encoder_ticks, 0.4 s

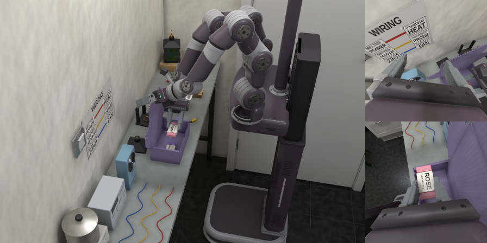R joints -36 24 48 81 89 29 48, 372 174 151, 2 62 -79, 100 -5 -1, 39. L joints 29 -5 25 130 118 36 3, 452 275 349, 82 -14 -56, -41 -82 -40, 94. Torso joints 771. Base. Camera 17 1574 1382, 17 -75 -64, -98 -22 0
1636,2324,2597,2967,3057,2378,2591,39,2379,1989,2329,3529,3394,2457,2087,94,771,0,0,2048

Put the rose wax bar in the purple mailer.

1629,2344,2595,2940,3055,2393,2576,29,2379,1990,2329,3529,3393,2458,2088,94,771,0,0,2048
